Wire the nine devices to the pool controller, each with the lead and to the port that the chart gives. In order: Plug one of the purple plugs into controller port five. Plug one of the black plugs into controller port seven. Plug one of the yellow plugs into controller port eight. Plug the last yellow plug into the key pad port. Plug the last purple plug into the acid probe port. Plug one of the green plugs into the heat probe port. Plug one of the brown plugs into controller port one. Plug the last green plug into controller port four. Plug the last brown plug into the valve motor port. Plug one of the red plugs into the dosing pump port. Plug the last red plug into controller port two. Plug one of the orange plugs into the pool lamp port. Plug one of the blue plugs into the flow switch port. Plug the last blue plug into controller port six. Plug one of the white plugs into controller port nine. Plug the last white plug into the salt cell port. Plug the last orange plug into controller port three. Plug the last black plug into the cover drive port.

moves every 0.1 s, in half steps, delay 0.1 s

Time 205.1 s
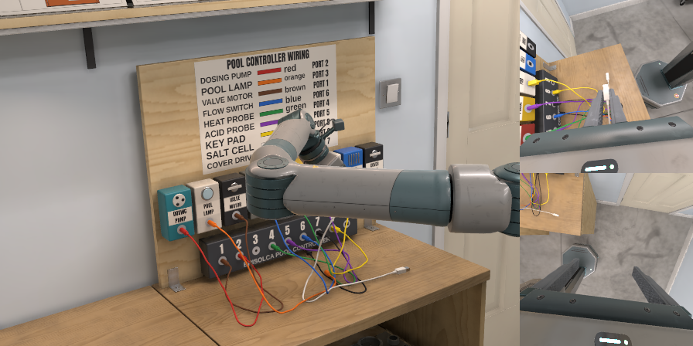C516 R694554684500600500584500554128e763518646 L554637647552582525543500410014e506591548

L500452525504452493500e496478468
L523484556508434490500
L541506578510422489500
L545516585513418488500
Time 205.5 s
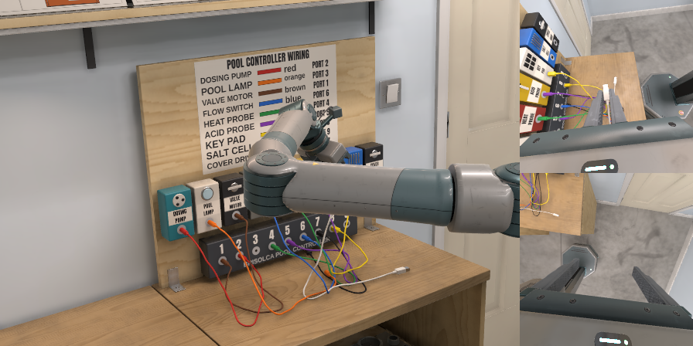C516 R694554684500600500584500554128e763518645 L554631653544579542569500428014e506588542

L546516581516422490500
L542514574516428490500
L540512568516432492500e512504555
L540514568515432494500e516536578
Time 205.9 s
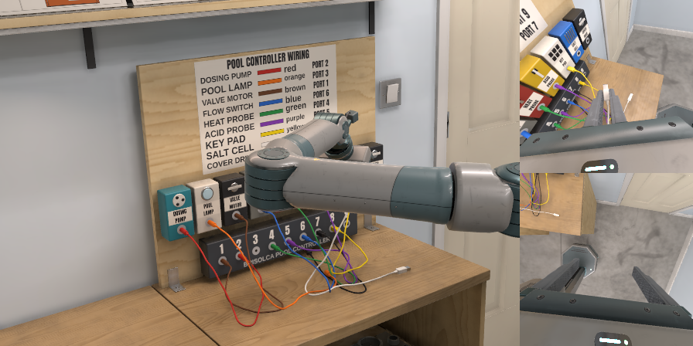C516 R694554684500600500584500554128e763518645 L560634666526573563592500462014e507586547

L541516570515430496500e521562598
Re497498505 L540514574518424497500e537568627
L539514579520416499500
L540514581521412503500
